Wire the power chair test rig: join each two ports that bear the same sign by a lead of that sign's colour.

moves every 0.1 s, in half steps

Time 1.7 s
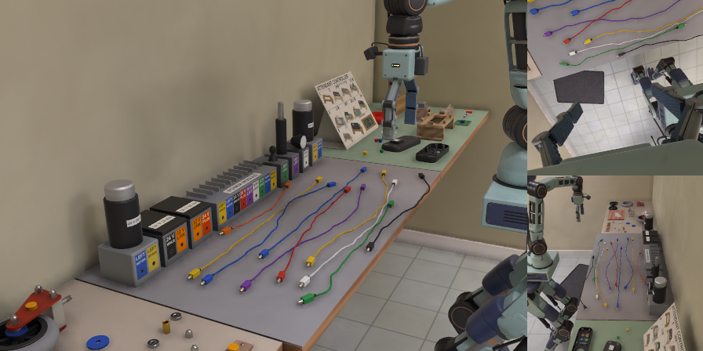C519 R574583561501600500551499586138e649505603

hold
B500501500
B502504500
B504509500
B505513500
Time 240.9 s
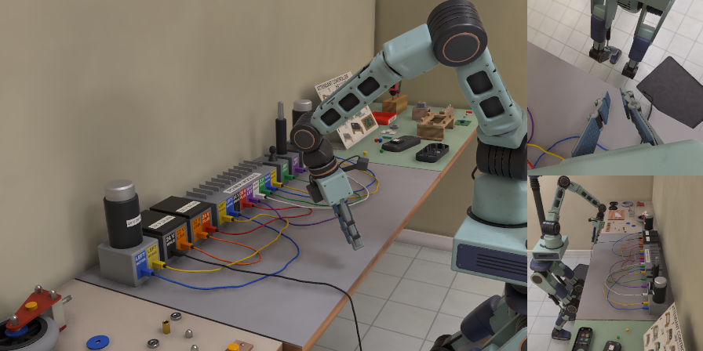C519 R547642551537592508519501402025e585526513

R482504441498538500500
R482506441498538500500
R482506441498538500500
R482506441500536502500
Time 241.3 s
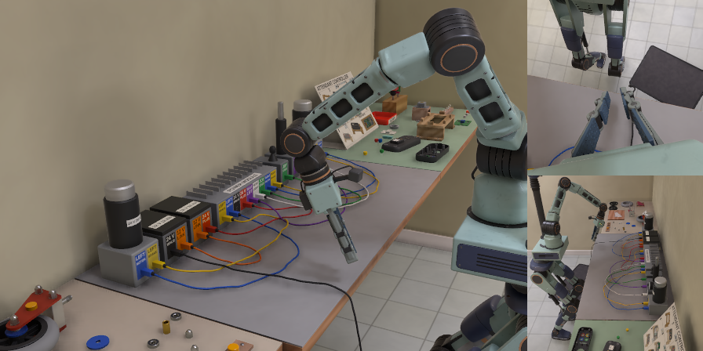C519 R543643538538592497490500400025e583529510

R482506445500536502500e499520472
R486504454498530500500e499528464
R491504466498522500500e499528466
R495502482500512500500
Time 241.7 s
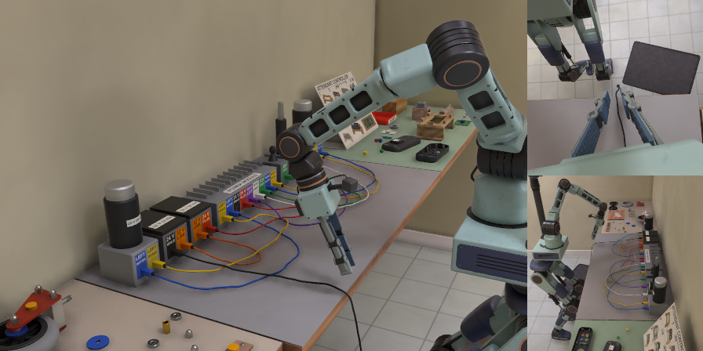C519 R540645528536593488468500405025e583534503

hold
R500500500
hold
R498504502498500500496
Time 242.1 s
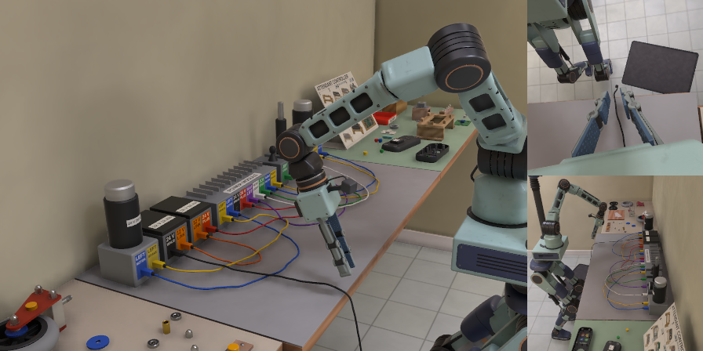C519 R540645527536593488467500406025e583535502

R488518510498504500500
R481536521500508500500
R481548521500506500500
R485550515500504502500
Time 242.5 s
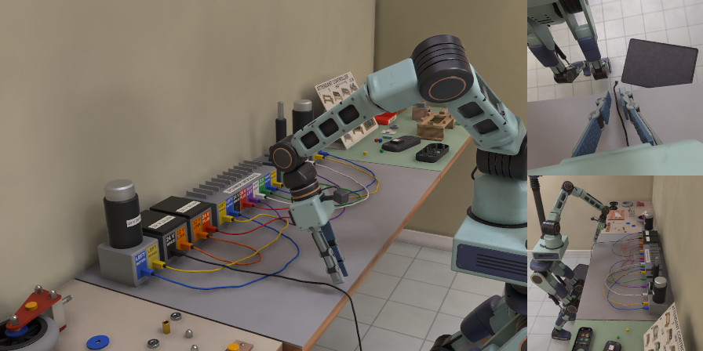C519 R536653531535592486463500407021e577540503

R490544508
R496530502
R500514502
R500504500
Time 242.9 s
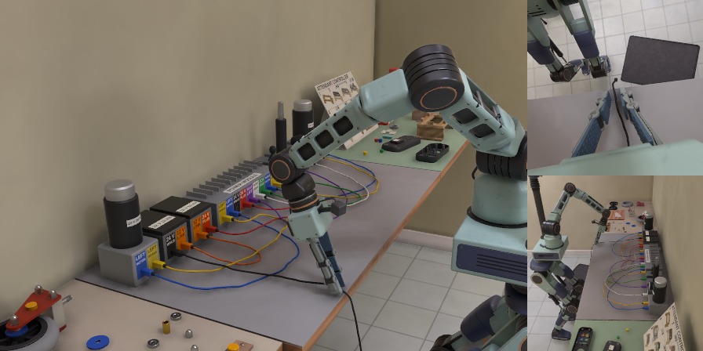C519 R536658531535593486462500407021e573543503

hold
hold
R500500500500502500479
hold
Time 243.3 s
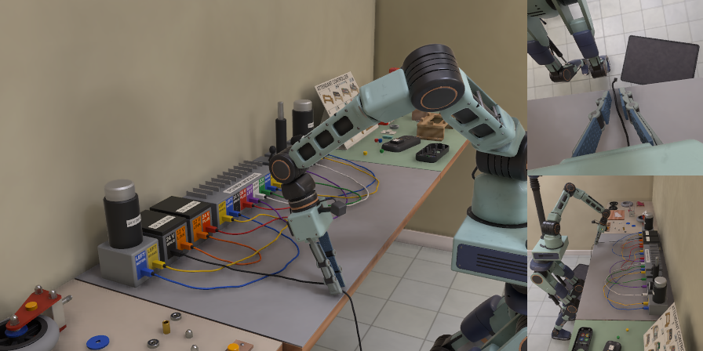C519 R536658531534593486462500408017e574543503

hold
hold
hold
hold
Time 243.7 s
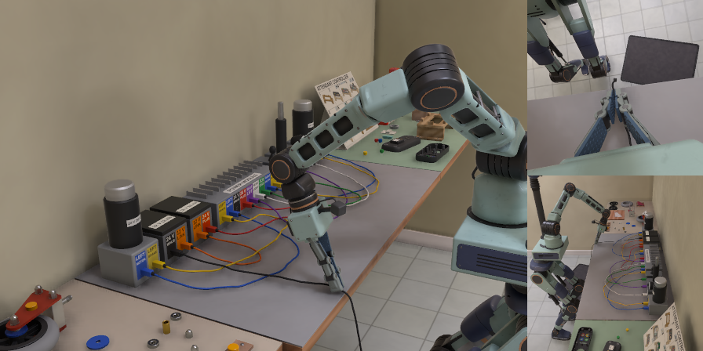C519 R536658531534593485462500408003e573543503

hold
hold
hold
hold
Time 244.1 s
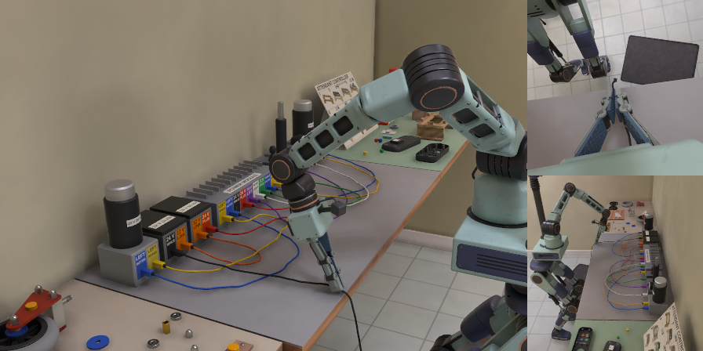C519 R536658531534593485462500408002e573543503

hold
hold
R496476504
R490450508
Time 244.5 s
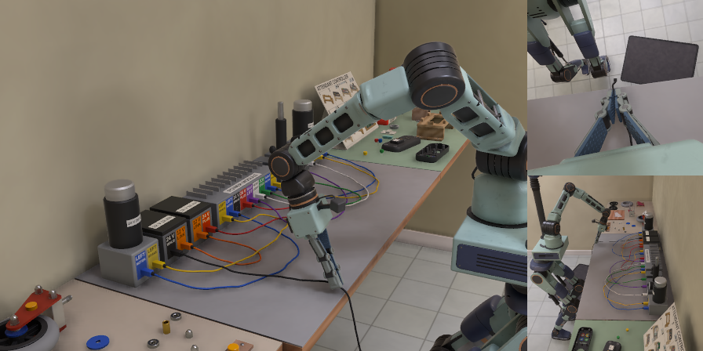C519 R535655532534593485462500408002e574543504

R486430513500498500500e514476511
R483424515500496500500e514476511
R483420517500494498500
R483420521500492498500
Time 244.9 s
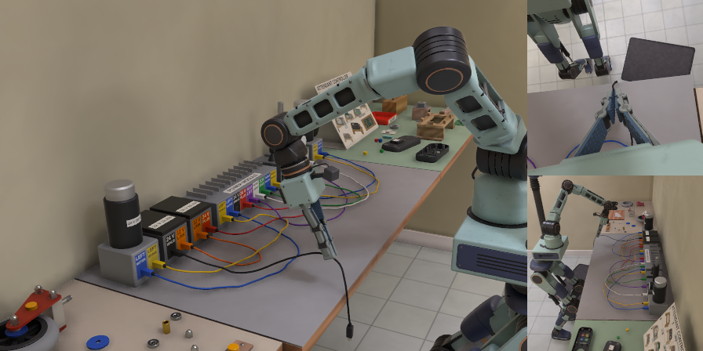C519 R531638535535593487465500406002e578536507

R481420525500488500500
R481422529500484500500
R479424535500478498500
R479428539500470498500
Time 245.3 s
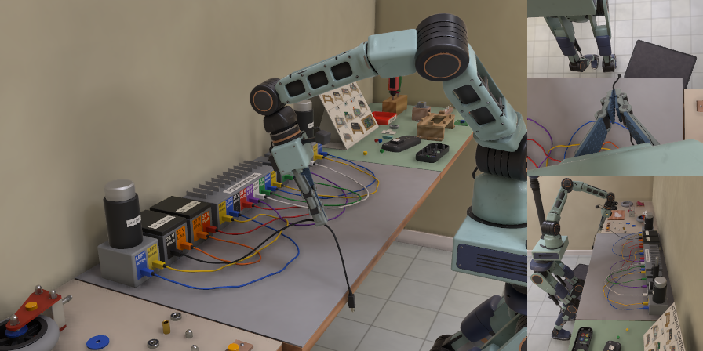C519 R527621542536593492478500402002e579532512

R480440543500464500500
R482450545500462500500
R486462545500462500500
R488468547500462500500
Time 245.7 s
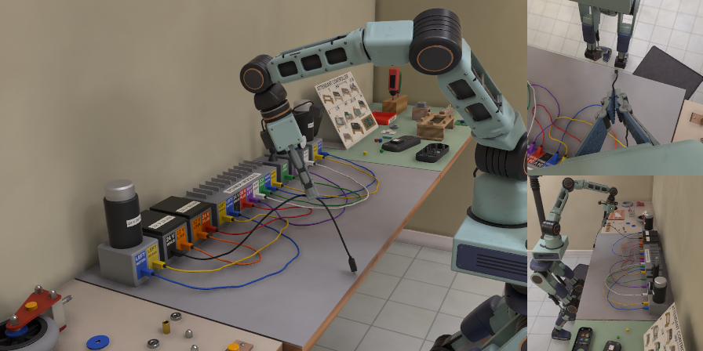C519 R523611552537593502507499400002e578529517

R488472549500462500500
R488478551502462500500
R490484552502462500500
R494488552500464500500
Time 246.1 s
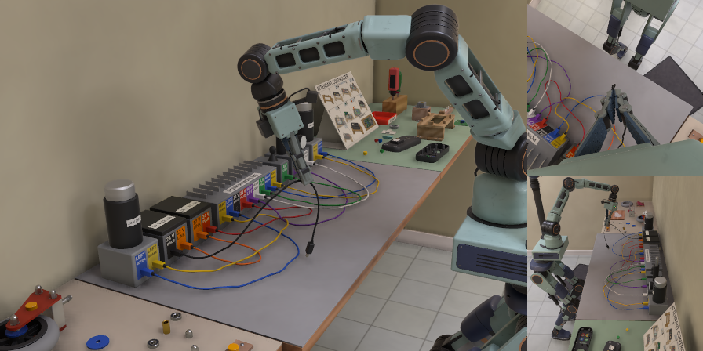C519 R521606563535593512535499406002e577528521

R496490548500468502500
R496494542502472502500
R497496534502478500500
R499498524500484500500
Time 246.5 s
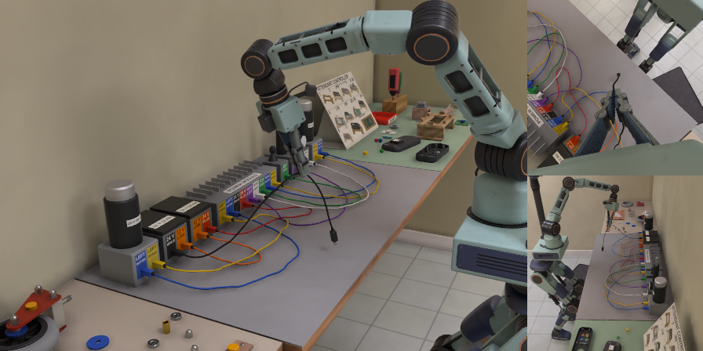C519 R520605571532593519552500415002e578526524

Re500502498
R500498502
R498500498502500500500
hold
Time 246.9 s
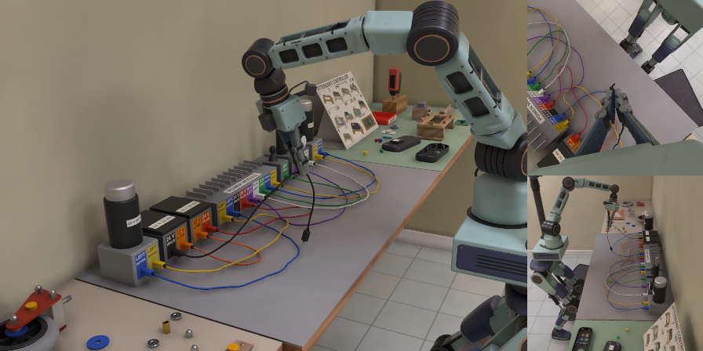C519 R520605572531593520554500416002e578526524

hold
hold
hold
hold
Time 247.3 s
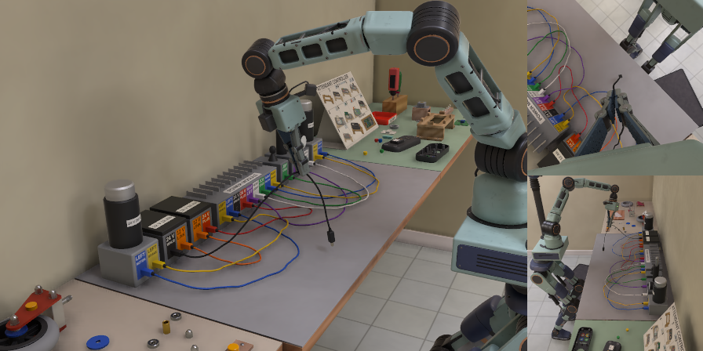C519 R520605572531593520554500416002e578526524

hold
hold
hold
hold
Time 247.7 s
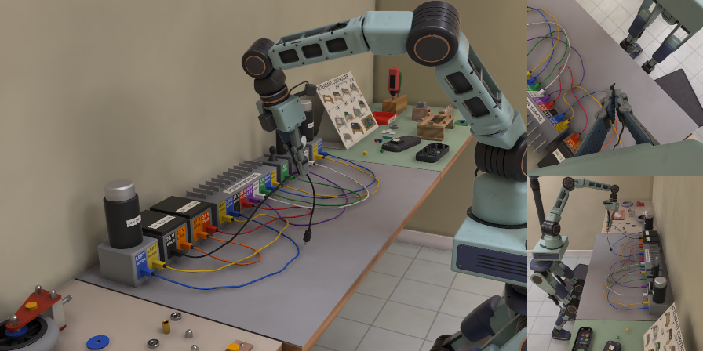C519 R520605572531593520554500416002e578526524

hold
hold
hold
hold
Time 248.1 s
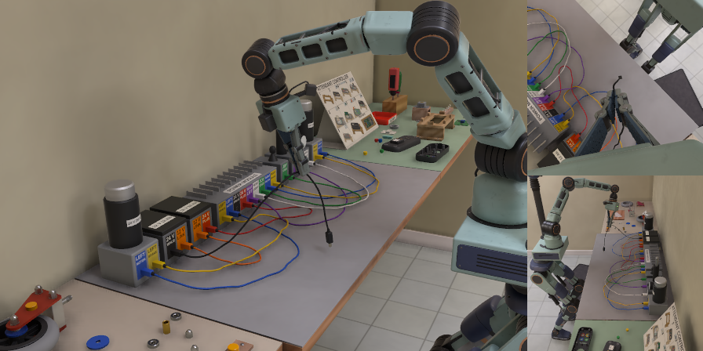C519 R520605572531593520554500416002e578526524

hold
hold
hold
hold
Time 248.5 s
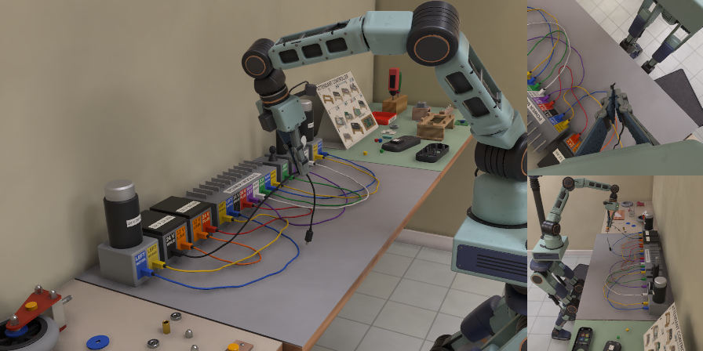C519 R520605572531593520554500416002e578526524

hold
hold
hold
hold
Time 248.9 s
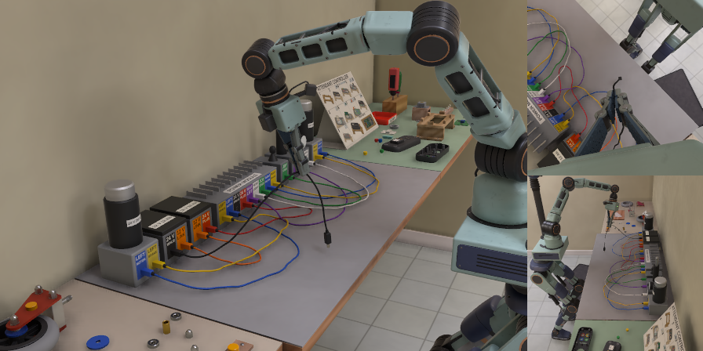C519 R520605572531593520554500416002e578526524

hold
hold
hold
hold
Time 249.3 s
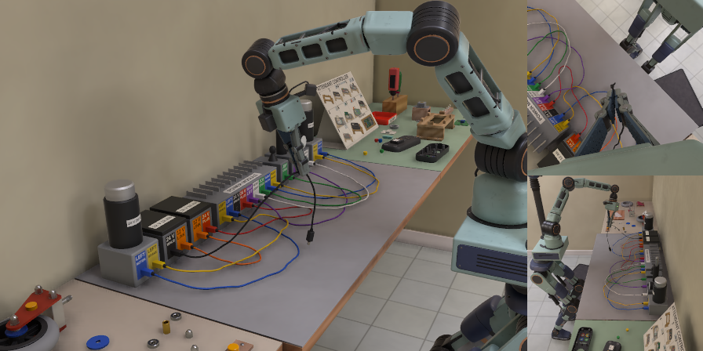C519 R520605572531593520554500416002e578526524

hold
hold
hold
hold
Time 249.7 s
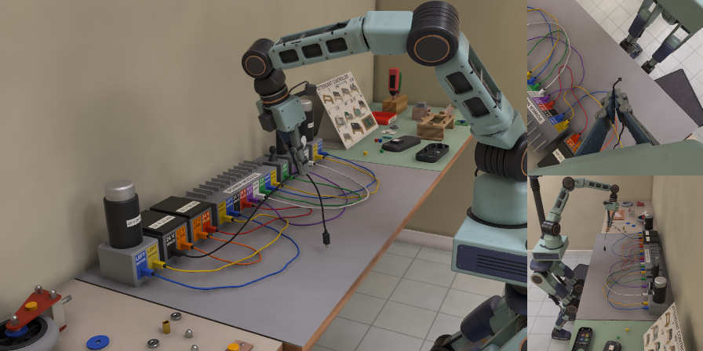C519 R520605572531593520554500416002e578526524

hold
hold
hold
hold
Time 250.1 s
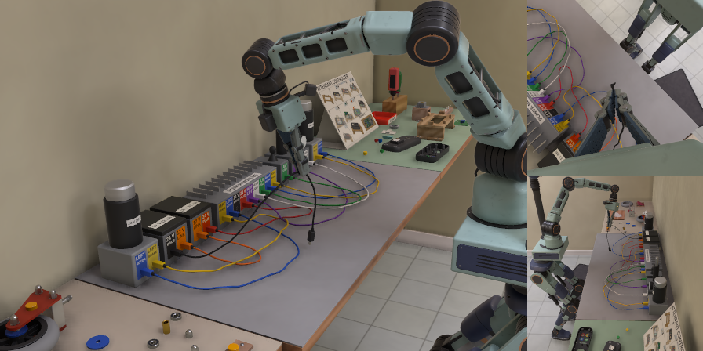C519 R520605572531593520554500416002e578526524

hold
hold
hold
hold
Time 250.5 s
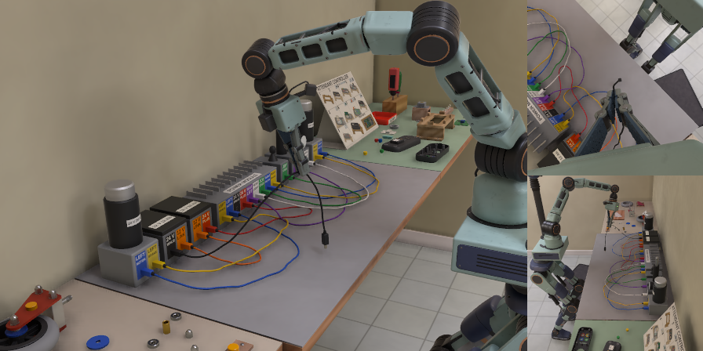C519 R520605572531593520554500416002e578526524

hold
hold
hold
hold
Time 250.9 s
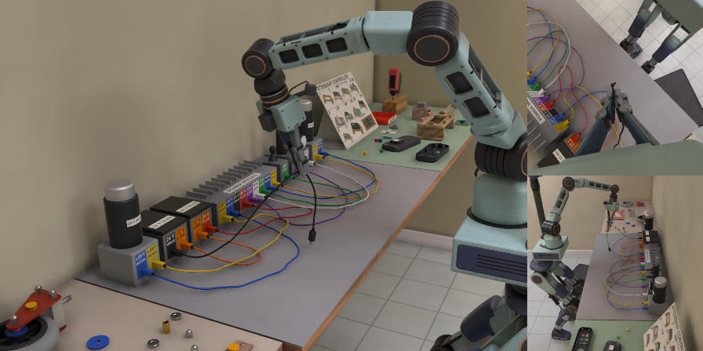C519 R520605572531593520554500416002e578526524

hold
hold
hold
hold
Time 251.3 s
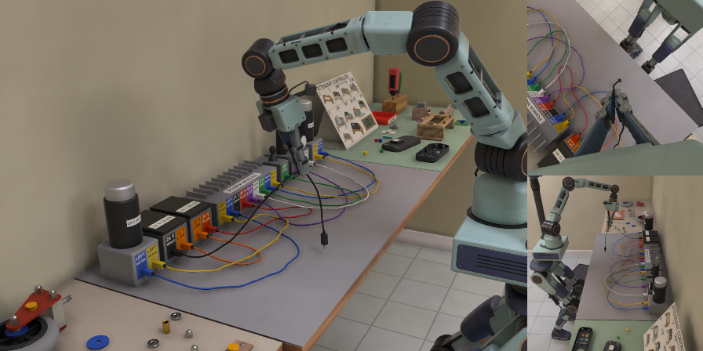C519 R520605572531593520554500416002e578526524

hold
hold
hold
hold
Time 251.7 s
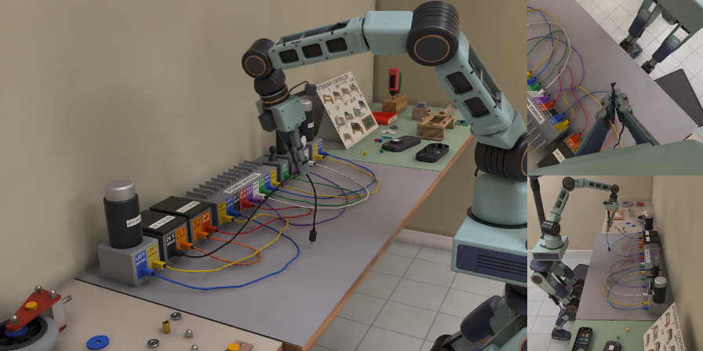C519 R520605572531593520554500416002e578526524

hold
hold
hold
hold
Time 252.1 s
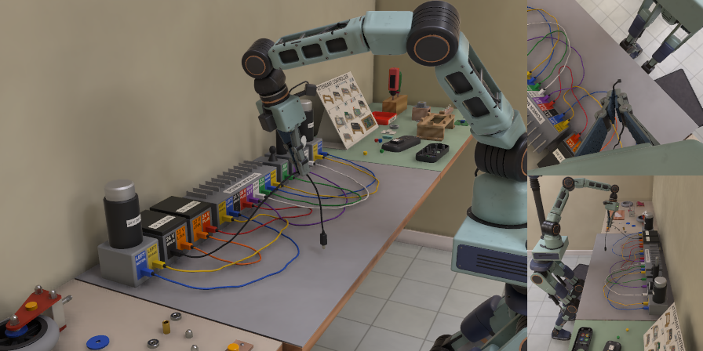C519 R520605572531593520554500416002e578526524

hold
hold
hold
hold
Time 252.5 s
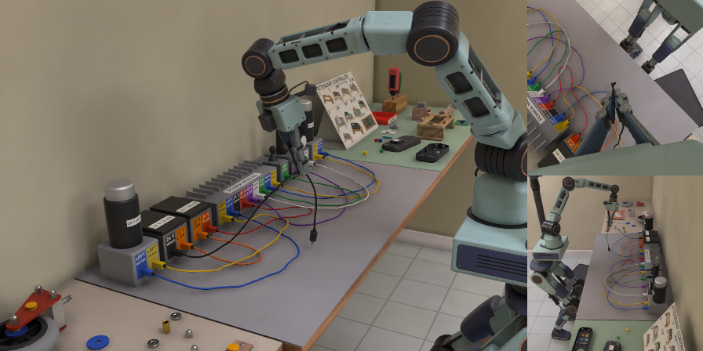C519 R520605572531593520554500416002e578526524

hold
hold
hold
hold
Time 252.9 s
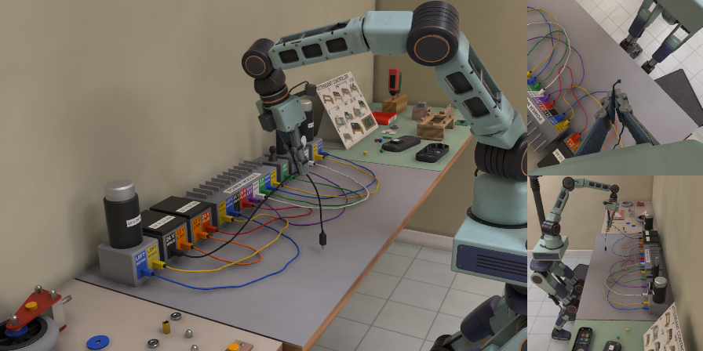C519 R520605572531593520554500416002e578526524

hold
hold
R510522494500496500500
R515544485500490500500
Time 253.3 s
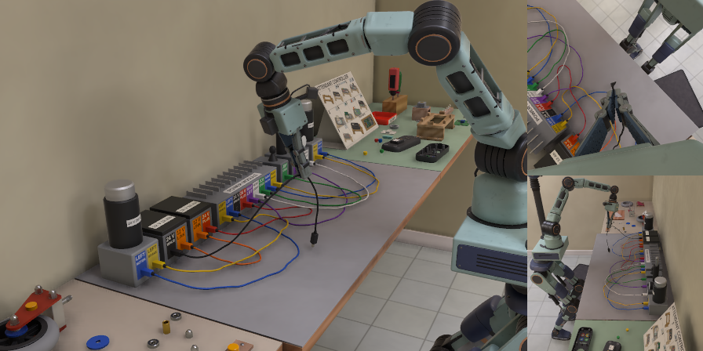C519 R521608571531593521556500417002e579526523

R513556471500486500500
R504554460500484500500
R498552450500484500500
R494548446500484500500
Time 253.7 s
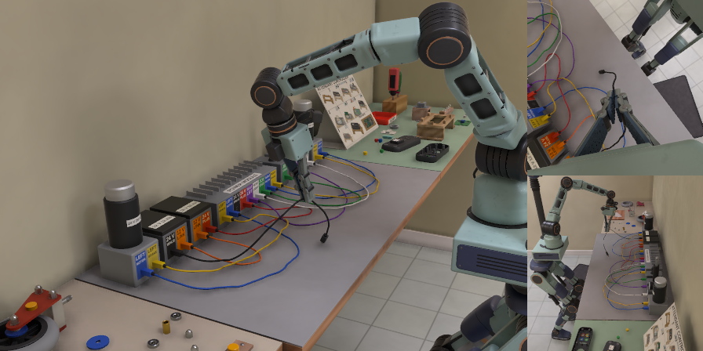C519 R522620562529593524565500424002e581527518

R492548446498484500500
R490550448498484500500
R492552452500486502500
R494556456500486502500
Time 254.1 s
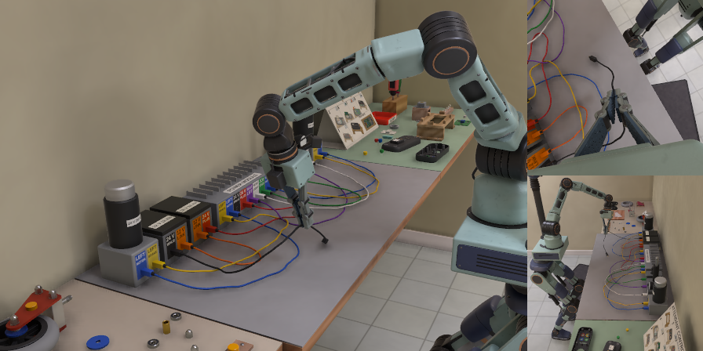C519 R521631551525593527573500432002e581530512

R496558460500488500500
R497562464498488500500
R497566468498490500500
R499566472500490502500
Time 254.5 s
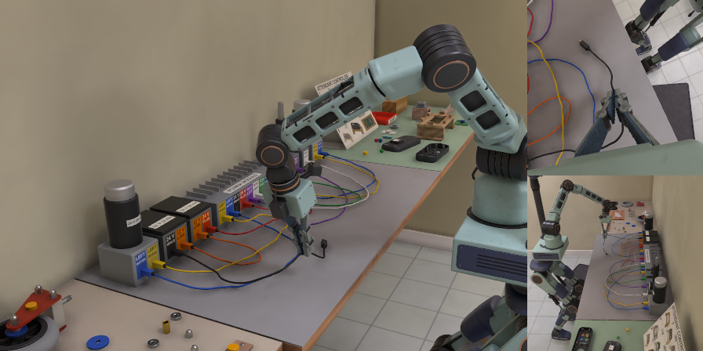C519 R520645544523593529579499438002e578536507

R499564478500492502500
R499558482500494502500
R498544490
R500532492498498500500
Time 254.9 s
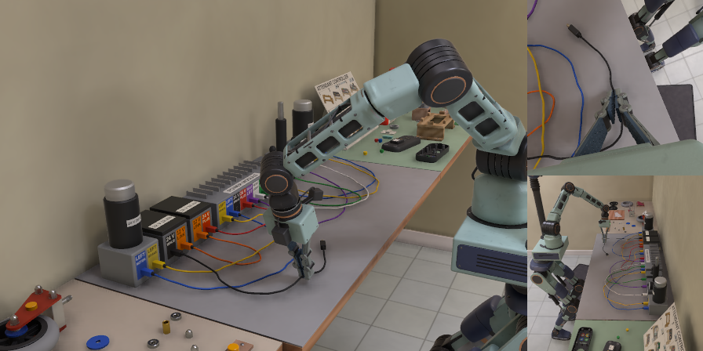C519 R520656541522593530581500441002e576541503

R500516496498498500500
hold
hold
R500500500500500500523
hold
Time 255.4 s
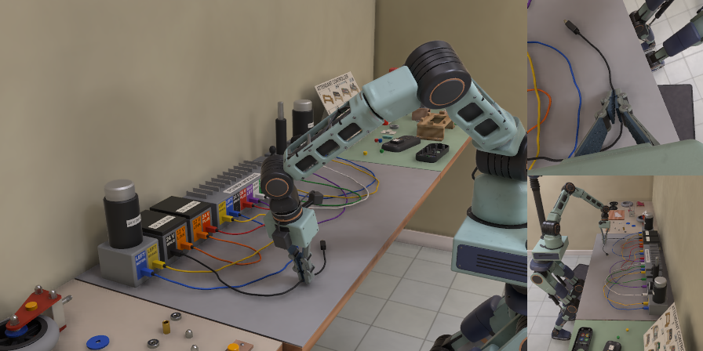C519 R520658540521593530582500442006e575542503

hold
R500496500500498500500
R498472498500492500500
R496448502500484500500
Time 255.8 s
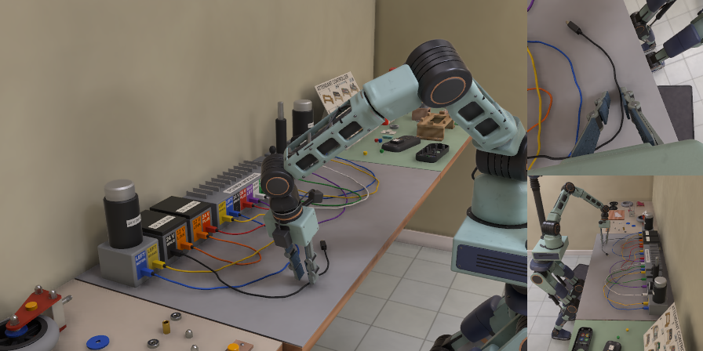C519 R519655540521593531583500444026e576541504

R505446524500474500500
R518456553500468500500
R527470577500466500500
R531484589502466500500
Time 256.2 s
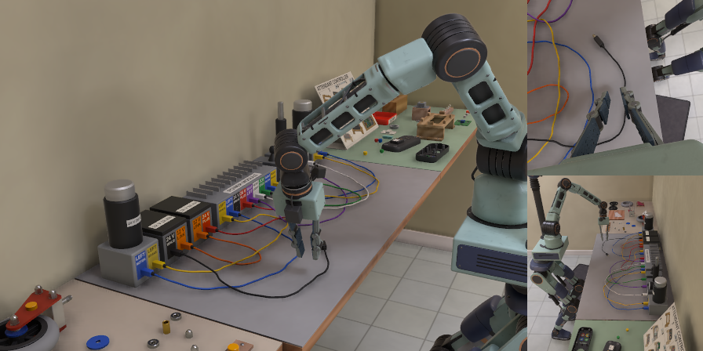C519 R523646550513593534593500464026e583530509

R534492595502464500500e525460537
R534492597502464500500e524460541
R534492595502466500500e520462549
R532494591500470500500e518466551
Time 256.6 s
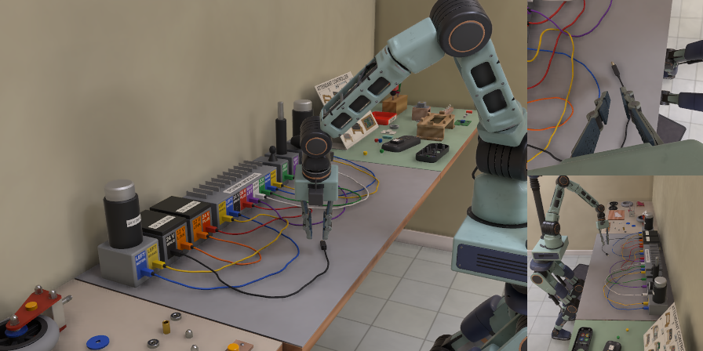C519 R530644571503593537600500490026e589521519

R527494573500474500500
R520496553502480500500
R509498528502490500500
hold
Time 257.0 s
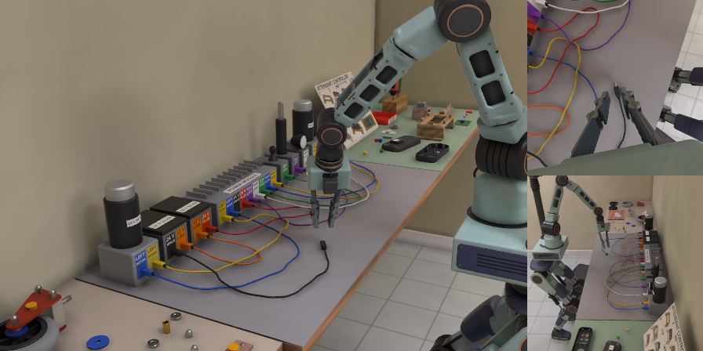C519 R534643583498593537600500505026e591517527

R500500500
hold
R500504500
R500524502
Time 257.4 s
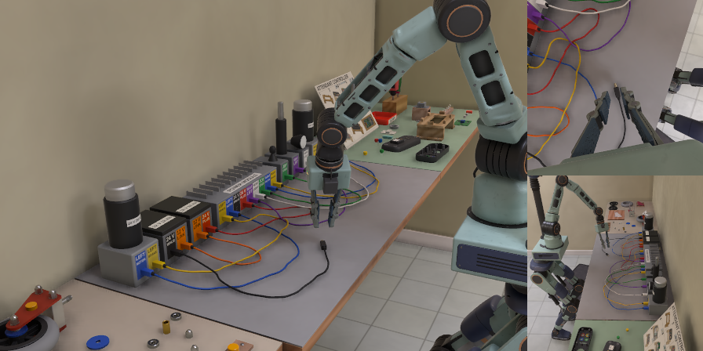C519 R534643583498593537600500505026e591517527

R502544502502502500500
R500556502
R500556502500502500500
R502546502
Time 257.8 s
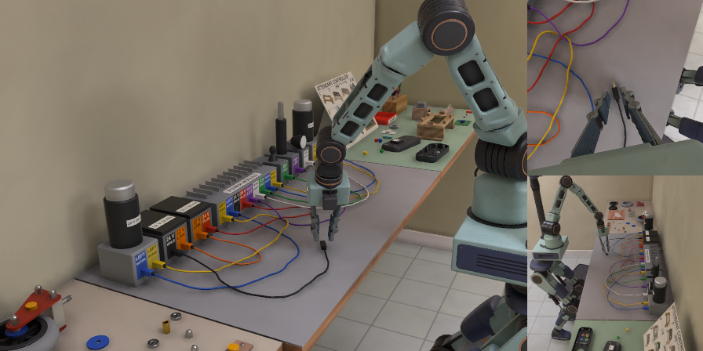C519 R534654584499593538600500504026e582523524

R502530500
R502514498
hold
R500500500
hold
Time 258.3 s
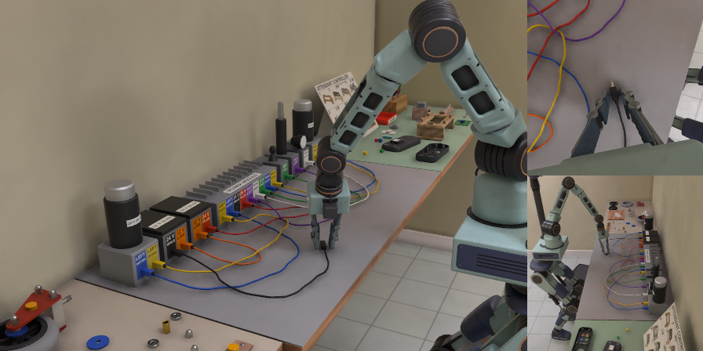C519 R535659584499593538600500504026e579525524

R500500500500500500474
hold
hold
hold
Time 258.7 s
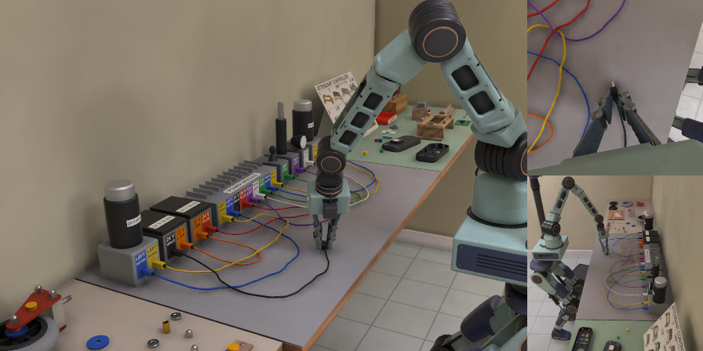C519 R535659584499593538600500504013e580525524

hold
hold
hold
hold
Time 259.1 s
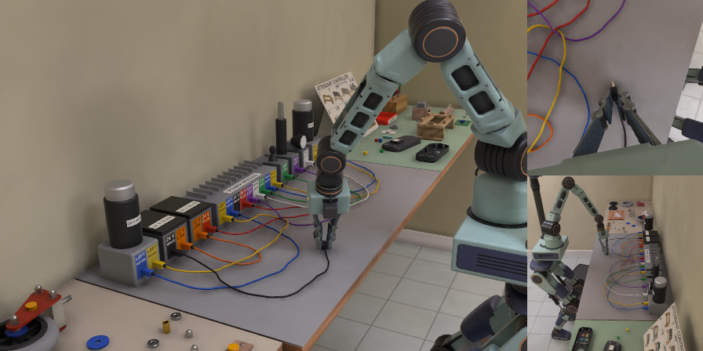C519 R535659584499593538600500504012e579525524

R498474502500492500500
R494450506500482500500
R487444517500472500500
R471452531500468500500
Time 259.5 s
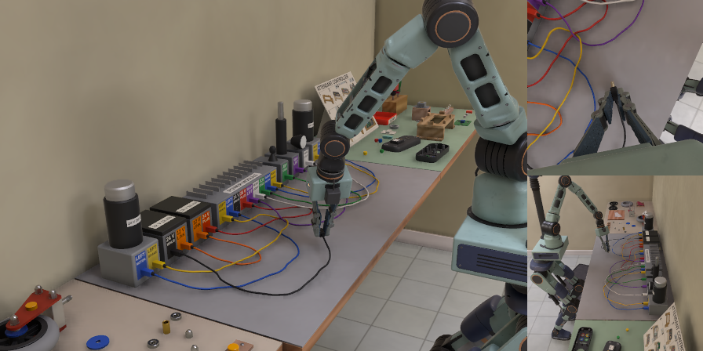C519 R532649586493593537598500519012e586519528

R458466548500466500500
R448480556500466500500
R440488562502464500500
R439492566502464500500
